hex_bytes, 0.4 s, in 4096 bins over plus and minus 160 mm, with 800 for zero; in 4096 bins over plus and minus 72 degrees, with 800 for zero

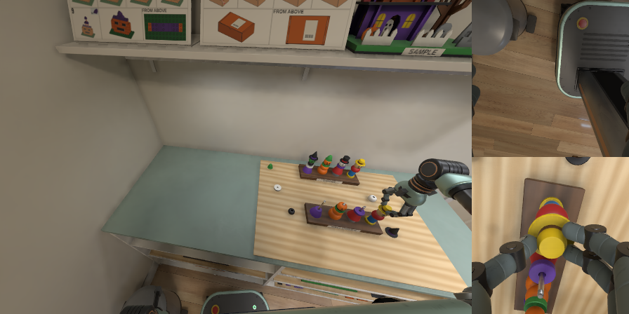R 622 602 304, 0 100 0, 6 0 -100, 22, tips 0 -20 146, 12 19 146, -12 19 146. L -254 808 -21, 0 100 0, 100 0 4, 126, tips 0 75 145, 12 -74 147, -12 -74 147. Base. Camera 1569, 0 71 70, 100 0 0

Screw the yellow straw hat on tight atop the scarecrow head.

7F67FE8007FE7F7330C668007D6803800814802800822802800800800800800800000800800800800800800800800800800800800
